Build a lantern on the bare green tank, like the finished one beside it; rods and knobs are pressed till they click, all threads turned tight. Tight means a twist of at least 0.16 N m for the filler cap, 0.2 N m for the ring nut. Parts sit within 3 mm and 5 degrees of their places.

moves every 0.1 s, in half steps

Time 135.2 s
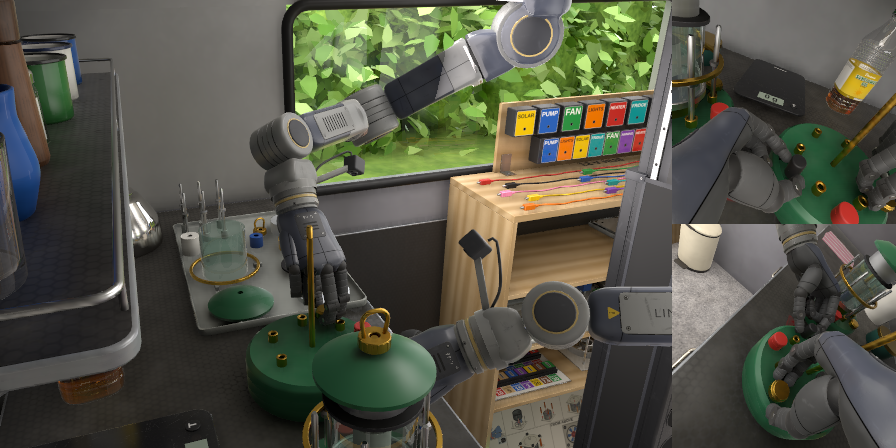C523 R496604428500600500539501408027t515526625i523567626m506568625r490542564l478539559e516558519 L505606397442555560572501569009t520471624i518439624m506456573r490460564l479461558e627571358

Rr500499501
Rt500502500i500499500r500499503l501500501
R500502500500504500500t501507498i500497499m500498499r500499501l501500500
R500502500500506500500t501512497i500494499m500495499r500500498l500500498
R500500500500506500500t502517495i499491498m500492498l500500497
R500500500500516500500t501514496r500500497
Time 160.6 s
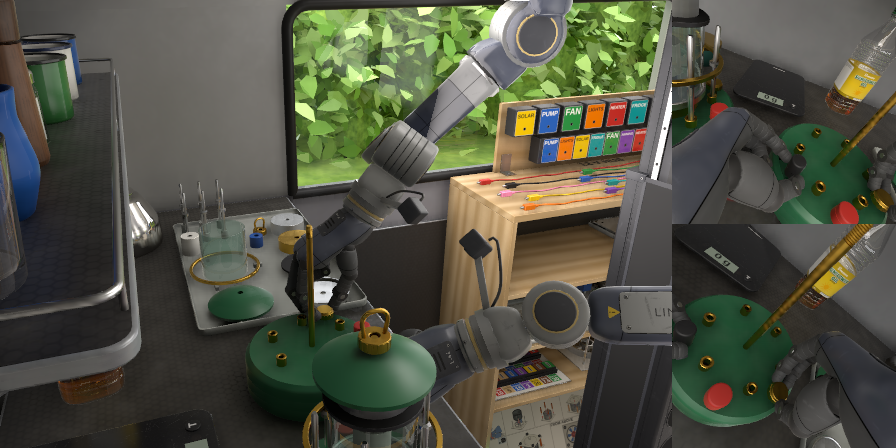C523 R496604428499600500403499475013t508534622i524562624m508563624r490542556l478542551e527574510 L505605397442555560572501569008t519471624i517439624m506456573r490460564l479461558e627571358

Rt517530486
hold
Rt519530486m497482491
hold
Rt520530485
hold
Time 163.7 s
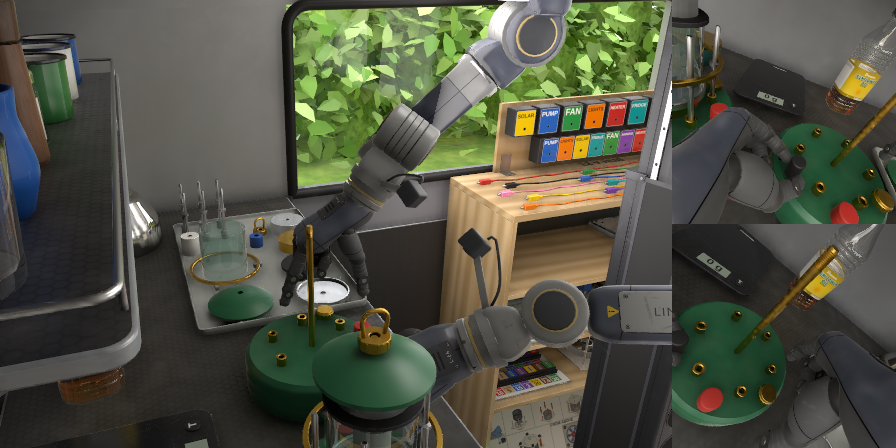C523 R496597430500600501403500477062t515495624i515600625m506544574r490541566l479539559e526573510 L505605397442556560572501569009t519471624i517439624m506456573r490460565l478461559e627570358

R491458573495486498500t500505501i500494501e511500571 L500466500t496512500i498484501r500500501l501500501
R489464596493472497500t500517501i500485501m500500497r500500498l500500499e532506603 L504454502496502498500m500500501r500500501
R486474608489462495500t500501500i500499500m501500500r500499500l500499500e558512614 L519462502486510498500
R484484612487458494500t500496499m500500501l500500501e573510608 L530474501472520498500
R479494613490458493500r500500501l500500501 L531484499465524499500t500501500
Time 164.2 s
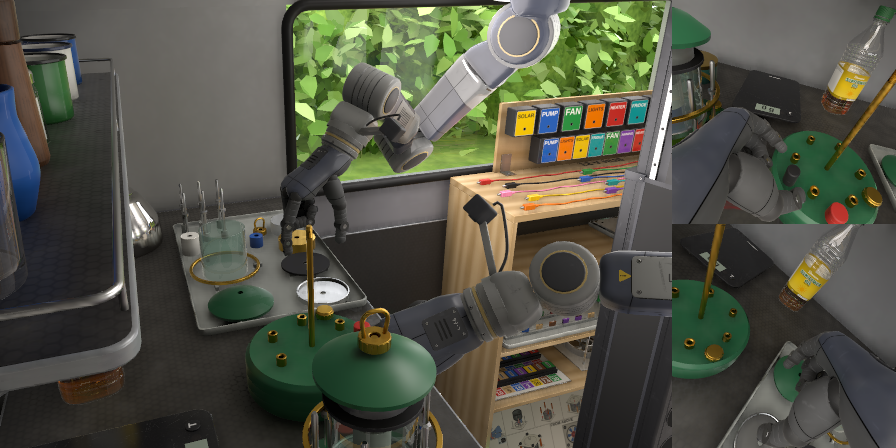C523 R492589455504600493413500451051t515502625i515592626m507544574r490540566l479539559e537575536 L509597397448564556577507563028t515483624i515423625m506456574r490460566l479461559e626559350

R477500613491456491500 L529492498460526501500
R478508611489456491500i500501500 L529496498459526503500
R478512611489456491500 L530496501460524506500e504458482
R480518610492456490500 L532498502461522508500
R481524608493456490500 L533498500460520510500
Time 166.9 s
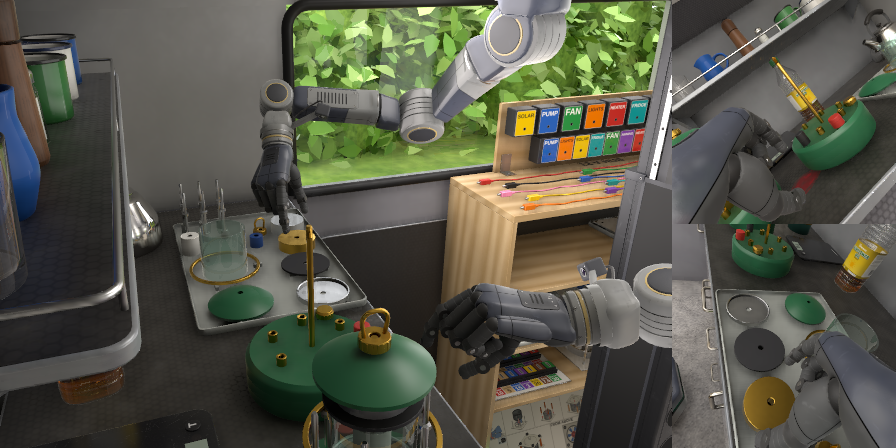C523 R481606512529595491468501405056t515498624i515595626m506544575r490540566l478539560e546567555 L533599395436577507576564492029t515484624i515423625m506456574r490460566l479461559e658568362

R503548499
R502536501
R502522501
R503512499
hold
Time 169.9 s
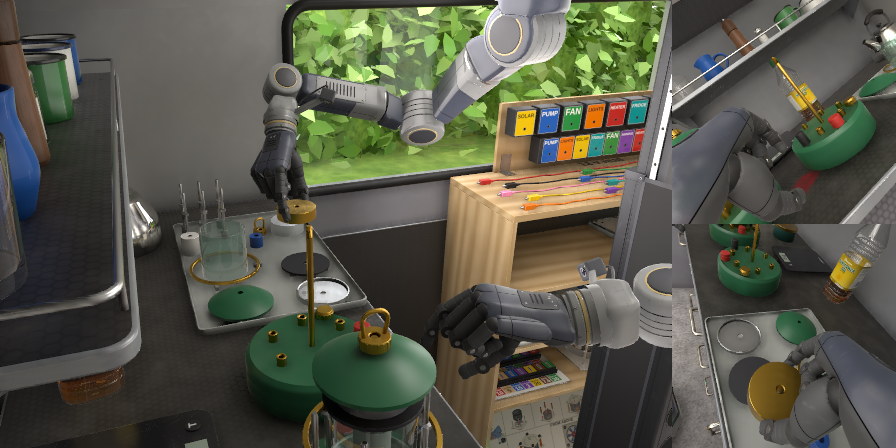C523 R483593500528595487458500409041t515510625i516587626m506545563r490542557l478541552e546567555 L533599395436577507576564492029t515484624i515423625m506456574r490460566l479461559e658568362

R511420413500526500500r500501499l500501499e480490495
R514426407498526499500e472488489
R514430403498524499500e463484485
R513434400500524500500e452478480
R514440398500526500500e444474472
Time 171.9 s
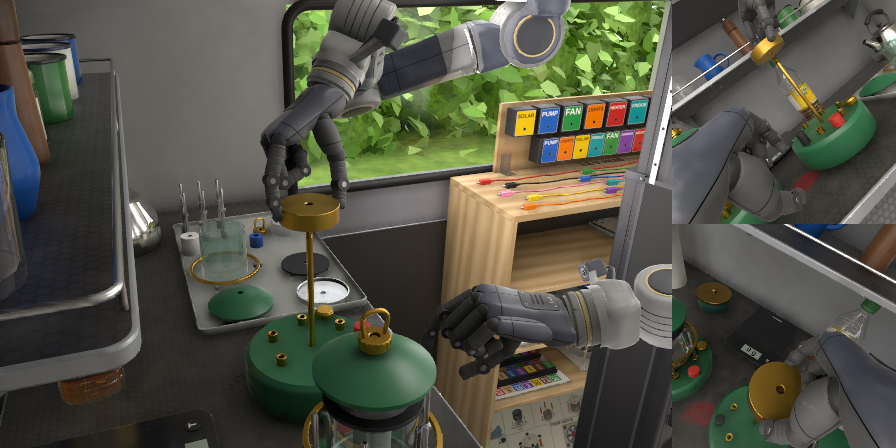C523 R492559412514595472411500454041t515510625i516587626m506545563r490542556l478542551e508543510 L533599395436577507576564492029t515484624i515423625m506456574r490460566l479461559e658568362

hold
hold
R501500503t503530495r500501500
hold
R501498503
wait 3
R502500501
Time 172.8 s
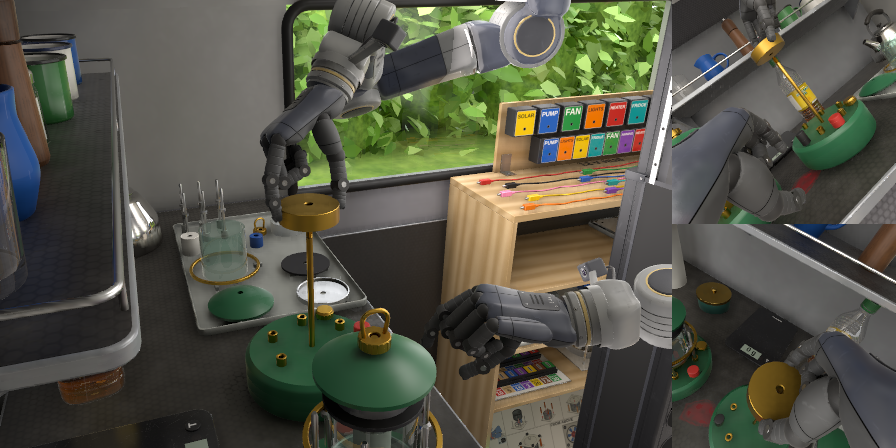C523 R492559412514595472411500454041t516510625i516587626m506545563r490543556l478542551e508544510 L533599395436577507576564492029t515484624i515423625m506456574r490460566l479461559e658568362

R502504501
R502508501
R501512503
R503518503
R503544503
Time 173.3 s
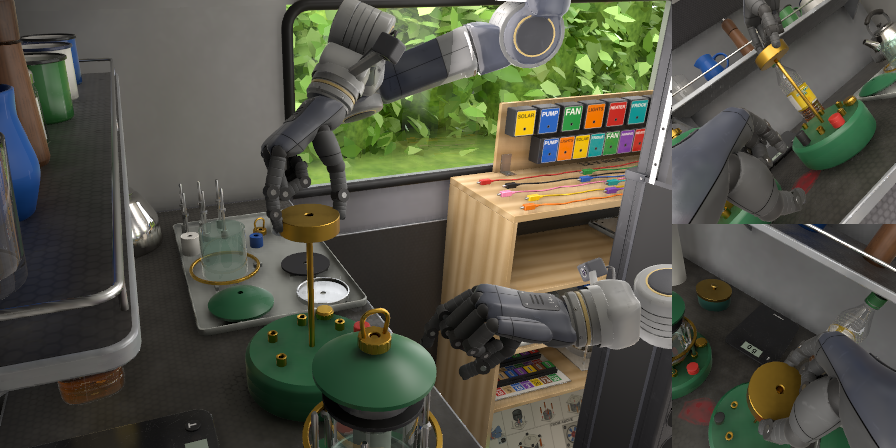C523 R492563412514595472411500454041t516510625i516587626m506545563r490543556l478542551e509546511 L533599395436577507576564492029t515484624i515423625m506456574r490460566l479461559e658568362

R501572503e517538512
R501582503e519540515
R501582503e521542512
R502584501e524544509
R502584501e524542509
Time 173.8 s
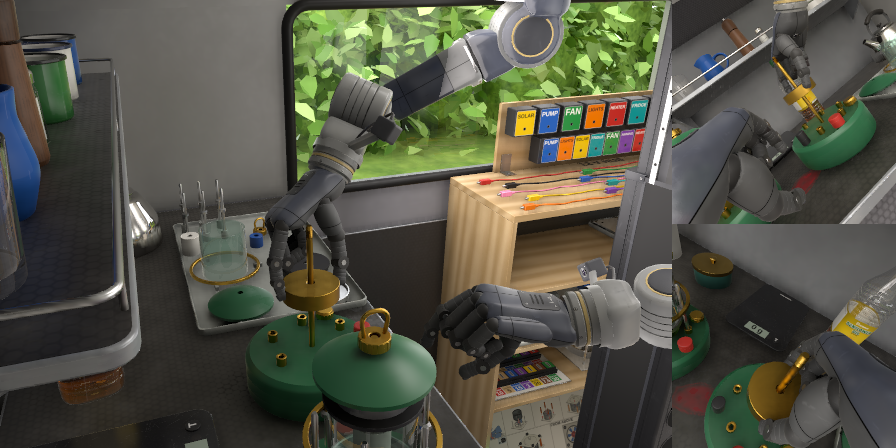C523 R492587412514595472411500454041t516510625i516587626m506545563r490543556l478542551e514557515 L533599395436577507576564492029t515484624i515423625m506456574r490460566l479461559e658568362

R504582502e525538507
R503576503e524534505
R501554503e516522503
R502528501
R501510503
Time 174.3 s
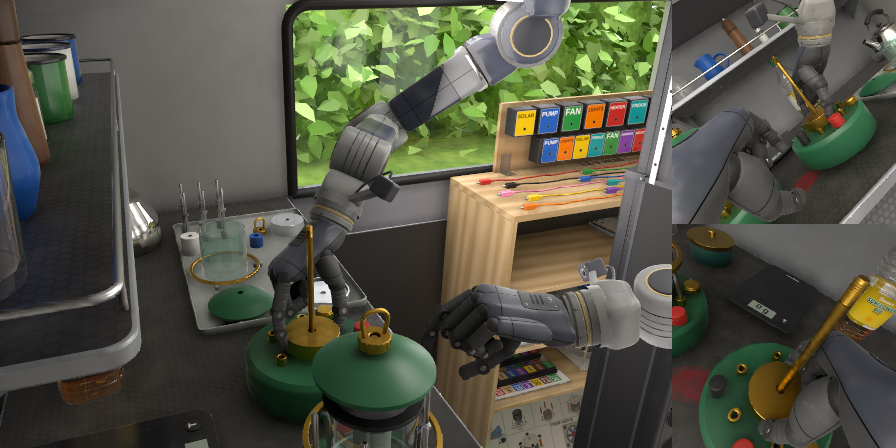C523 R492602412514595472411500454041t516510625i516587626m506545563r490543556l478542551e520565516 L533600395436577507576564492029t515484624i515423625m506456574r490460566l479461559e658568362

R502504501
hold
hold
hold
R501498503500498500500t500515498i500485499
R501498503500496500500t500501500i500499500
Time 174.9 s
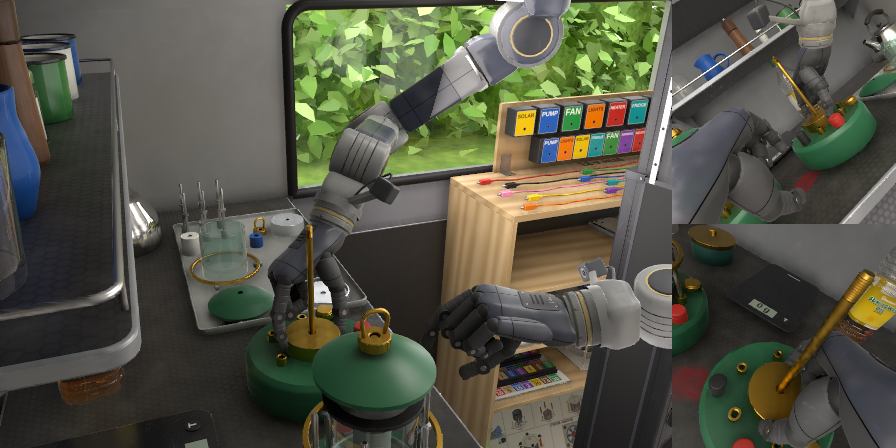C523 R492603412514595473412500453042t516509624i515587626m506545563r490543556l478542551e520565516 L533600395436577507576564492029t515484624i515423625m506456574r490460566l479461559e658568362

R501498503500500500500t500499500i500501500
R502496501500504500500t500498500i501502500
R504490502t500497500i500503500
R504482502t500490500i500508500m500499503r500499502l500499501
R502474501t500483499i500515498m500499506r500500504l501497503
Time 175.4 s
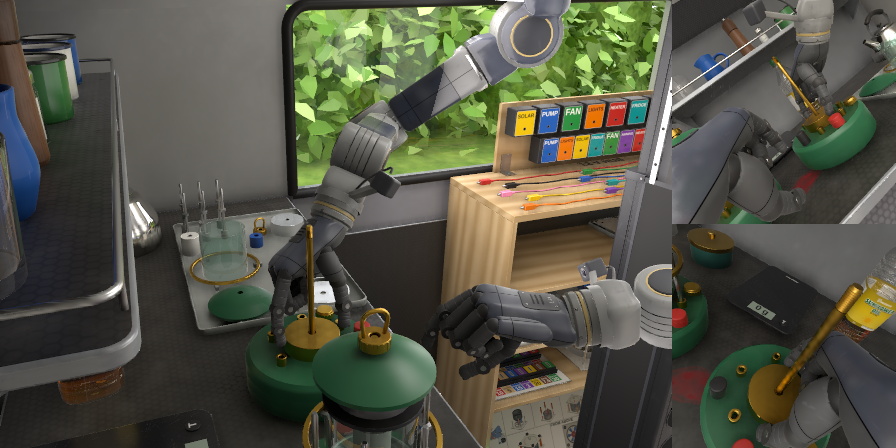C523 R492600412514595472411500455054t516501625i516595626m506544565r490542557l478541551e519565516 L533599395436577507576564492029t515484624i515423625m506456574r490460566l479461559e658568362

R502470505t499486499i500511499m500500506r500499504l500499504
R501462527500496500500i500505499m500500506r500499503l500499503
R503458552500488500500m500500505r500497504l500501504e500484548
R506470584500476500500m500499504r500498504l501499504e515486582
R507486609500464500500r500499504l501499504e534492604
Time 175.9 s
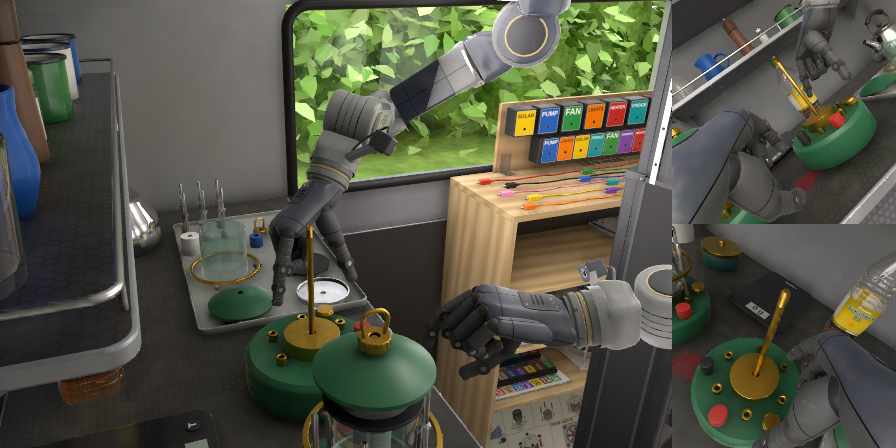C523 R493592426517595475418500443068t515490624i516603624m506543573r490540564l478540558e520562527 L533600394436577507576564492029t515484624i515423625m506456574r490460566l479461559e658568363

R508502618500460500500m500500501e550496607
R508514618501458498500e558496595
R506526611499460497500r500500501e559500578
R506536602499462497500
R505540586500470500500
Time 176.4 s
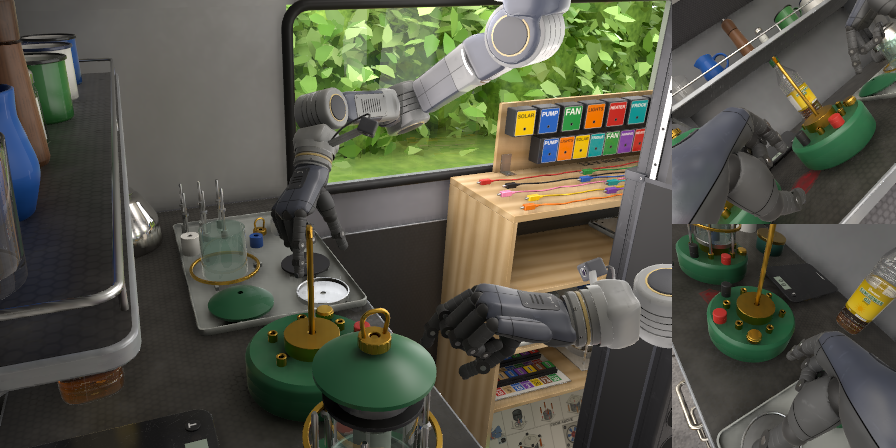C523 R494598457526595482444500417068t515490624i516603624m506544574r490540566l479539559e536562551 L533599395436577507576564492029t515484624i515423625m506456574r490460566l479461559e658568362

R502540567500478500500
R502540547
R503534532502496501500
R501518516
hold
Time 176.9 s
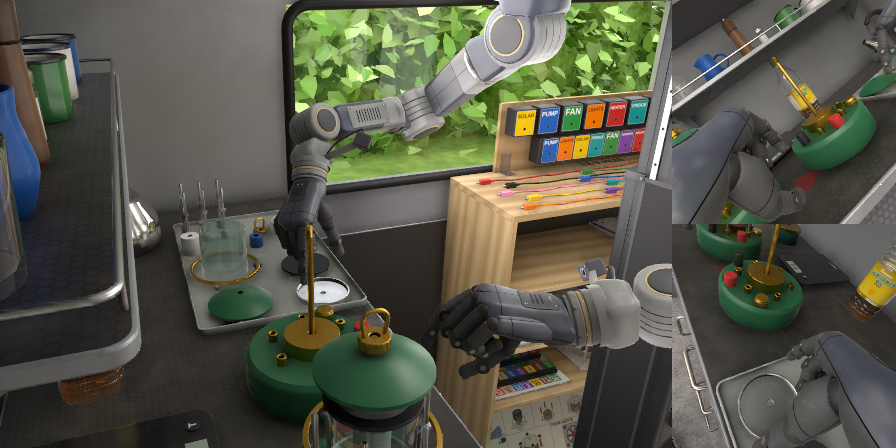C523 R495606466527595484450500413068t515490624i516603624m506544574r490540566l479539559e544565555 L533599395436577507576564492029t515484624i515423625m506456574r490460566l479461559e658568362

hold
hold
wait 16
R500524500e500504496
R499550497e504512491
R501550498
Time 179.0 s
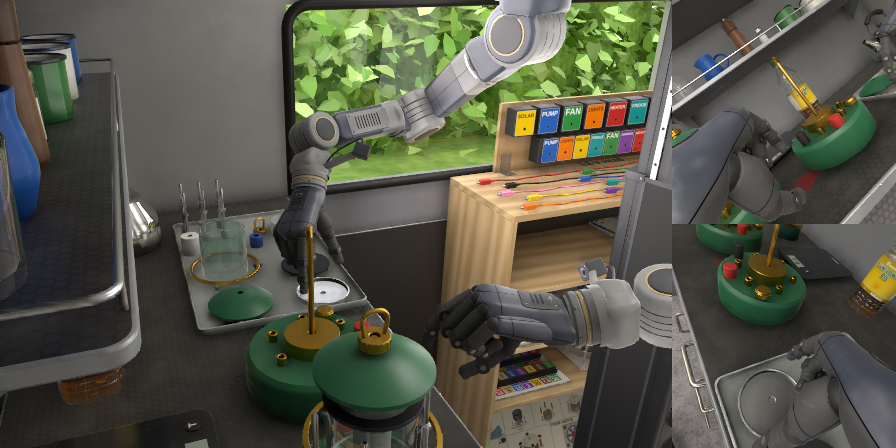C523 R494612466527595485450500413068t515490624i516603624m506544574r490540566l479539559e544566554 L533599395436577507576564492029t515484624i515423625m506456574r490460566l479461559e658568362

R502536501
R502522501
R502512501
R502504501
Rt500501500
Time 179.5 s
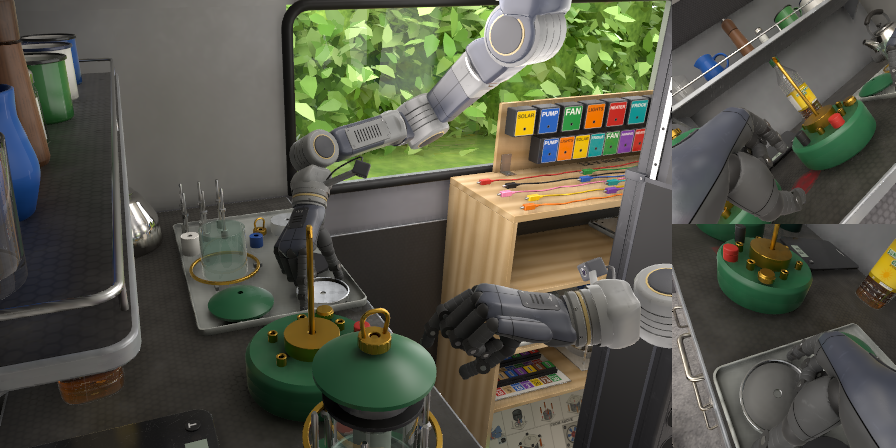C523 R494618466527595485450500413069t515490623i516603624m506544574r490540566l479539559e546569553 L533599395436577507576564492029t515484624i515423625m506456574r490460566l479461559e658568362

Ri499500500
hold
Ri499499500
hold
Rt499502501
hold
Rt500509502i500490502
Rt500507501
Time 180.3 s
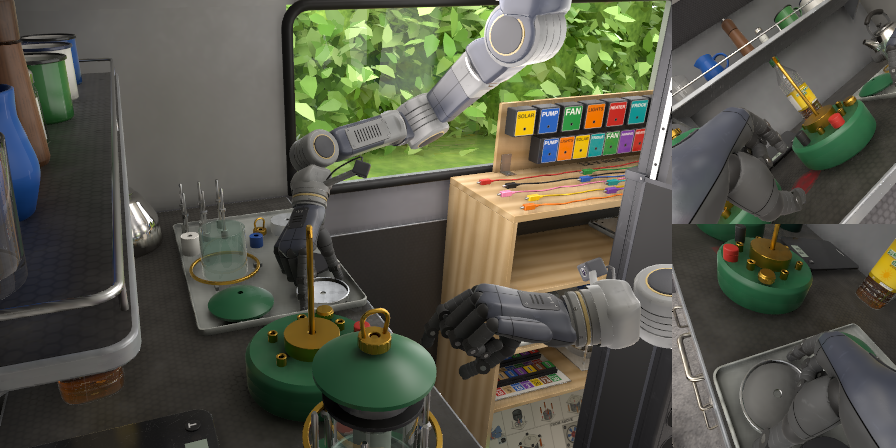C523 R494617466527595485450500413067t515491624i515602624m506544574r490540566l479539559e546569553 L533599395436577507576564492029t515484624i515423625m506456574r490460566l479461559e658568362

Ri500491501
Rt500505500i500494500
R502504501t499505500i500494500
Rt499506500i500493500
Rt499507501i500492501
hold
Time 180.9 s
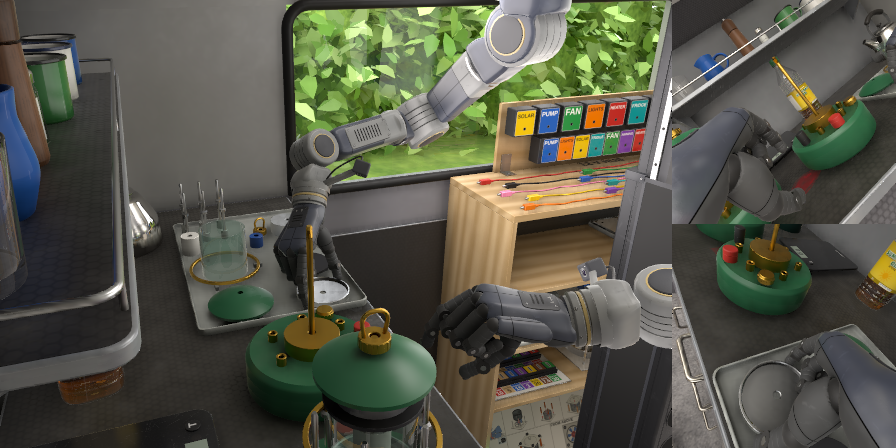C523 R494617466527595484450500413059t516495624i516595625m506544574r490540566l479539559e546569553 L533599395436577507576564492029t515484624i515423625m506456574r490460566l479461559e658568362

Rt499513502i500488502m500500498r500501498l500500498
Rt499519502i500482501m500500497r500500497l501500497
Rm500500497r500500497
Rm500500497r500500497l501501497
Rm500500497r500500497
Rm500500497r500500497l500500498
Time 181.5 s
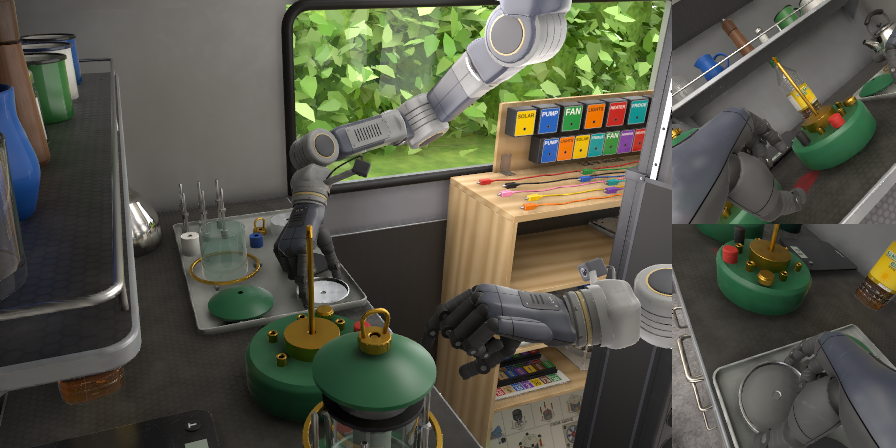C523 R494617466527595484450500413057t516496624i515594625m506544570r490540562l479540556e546569553 L533599395436577507576564492029t515484624i515423625m506456574r490460566l479461559e658568362

Rm500500497r500500497l500500498
R502490501
R502458496m500500497r500501497l500501498
R502420486
R503394470500502500500t501517502m500500497l500501498e454456505
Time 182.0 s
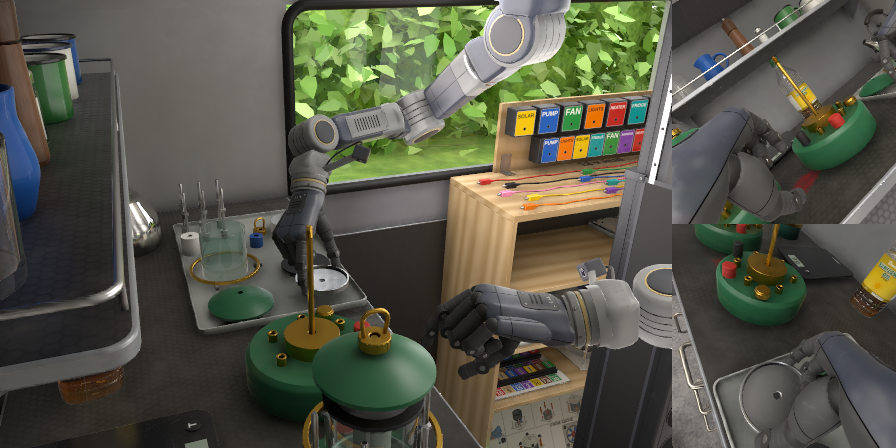C523 R494608464527595485450500413057t515497624i515594625m506544565r490541558l479540552e543566554 L532600395436577507576564492029t515484624i515423625m506456574r490460566l479461559e658568362

R504386458m500501498r499501499e440446497
R505388445500502500500e433446483
R503394435e430446470
R502400428500502500500t502517501r500502499l500501500e427444458
R501404421500504500500e428442445
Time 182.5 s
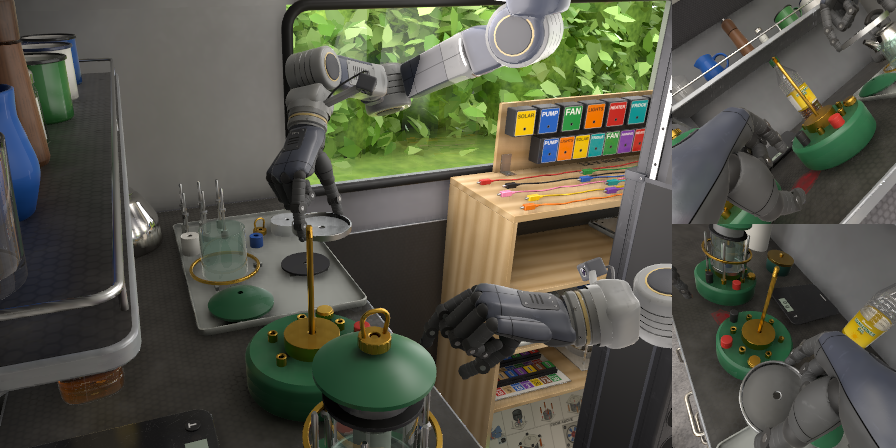C523 R494578448526595485448501414057t515497625i515593625m506545563r490542556l478541551e524550548 L533600395436577507576564492029t515484624i515423625m506456574r490460566l479461559e658568362

R500410414e432440433
R500420410498502499500e438440425
R498432404498504499500
R495450405
R493474415t499517502
